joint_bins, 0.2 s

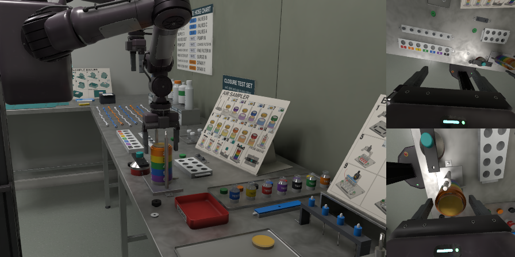R joints 108 30 -124 117 -61 3 -92, 395 -116 129, 0 0 -100, 100 -9 0, 89. L joints -22 138 34 113 -72 40 144, 435 271 366, 0 0 -100, 0 -100 0, 110. Torso joints 838. Base. Camera 22 -1150 454, 42 88 -23, 90 -43 1

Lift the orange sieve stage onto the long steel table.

127 128 128 127 128 128 128 115 128 128 128 128 128 128 128 255 128 128 128 128
